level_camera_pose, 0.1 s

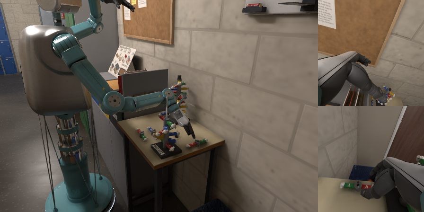R 165 518 897, 49 87 9, 17 0 -98, 33, tips 15 14 124, 15 80 125, 6 44 74. L -197 -71 1354, 65 55 -52, -61 -4 -79, 96, tips 15 12 123, 21 -106 124, 4 -106 125. Base. Camera 595, 0 38 92, 100 0 0
R541629474549587509517500402033t500500500i500500500m500500500 L451482588565555448439496421096t500500500i500500500m500500500 B500500500

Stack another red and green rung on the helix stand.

R543633474550587506513500401033t500499500i500501500
